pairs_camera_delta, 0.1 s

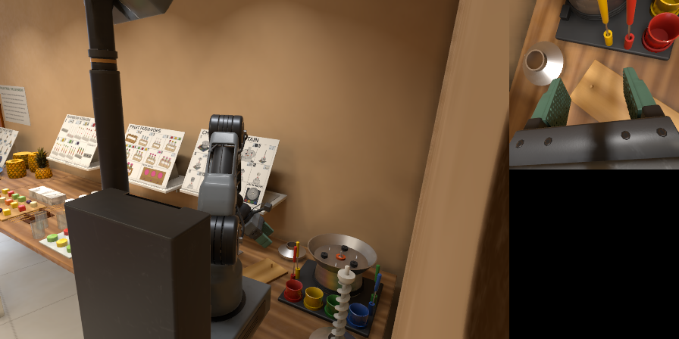R 48 255 1155, 71 69 15, -13 33 -93, 66. Base. Camera 727, 4 -96 -28

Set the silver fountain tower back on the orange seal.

position x=-50 y=+10 z=+10 rotation rx=+0.4 ry=-11.8 rz=-9.6 | base forward=+0 left=+0 turn_left=+0.0
